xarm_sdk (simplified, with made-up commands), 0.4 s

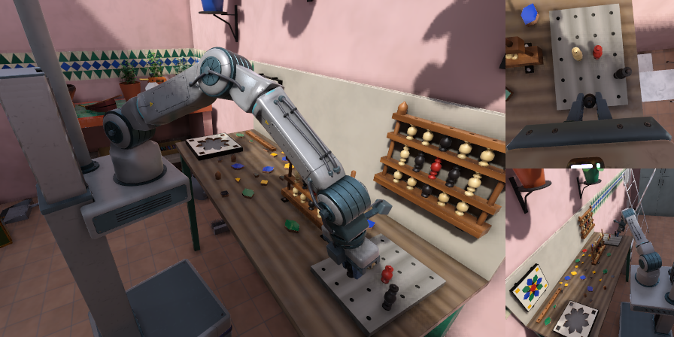R 304 -635 92, 33 -8 -94, -21 -98 0, 21. Base. Camera -128 -800 564, 56 68 -48, 77 -64 1
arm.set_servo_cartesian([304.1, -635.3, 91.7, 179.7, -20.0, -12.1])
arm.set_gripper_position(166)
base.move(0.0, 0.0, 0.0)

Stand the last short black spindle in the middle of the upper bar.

arm.set_servo_cartesian([351.0, -560.2, 132.9, 179.9, -19.8, -12.0])
arm.set_gripper_position(3)
base.move(0.1, 0.0, 0.0)
